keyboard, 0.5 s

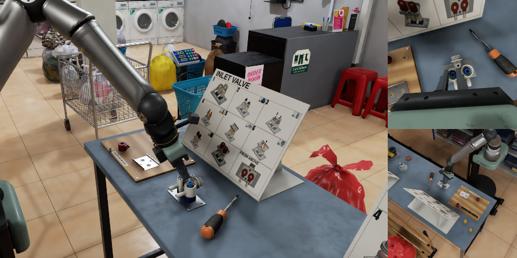R -14 518 809, 36 92 16, 41 0 -91, 18. Base. Camera 582, 1 43 90, 100 -3 0

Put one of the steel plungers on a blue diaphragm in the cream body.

> a8 r33 w7
